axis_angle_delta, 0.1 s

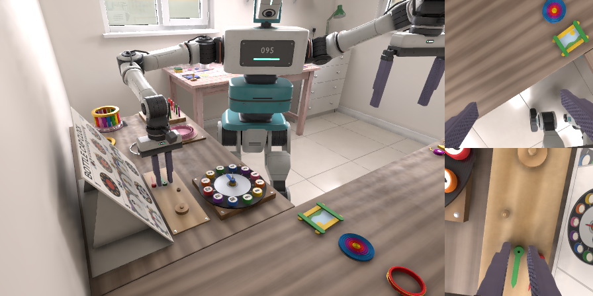R 479 -365 24, 0 0 -100, 50 -87 0, 27. L 520 301 316, 0 0 -100, 9 -100 0, 128. Base. Camera 1171 -182 537, -87 1 -49, 1 100 1

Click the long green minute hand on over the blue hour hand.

right position: 0.0 0.0 -0.5; rotation: -0.21 -0.96 -0.20 0.1
left position: 0.0 0.0 0.0
base: 0.0 0.0 0.0
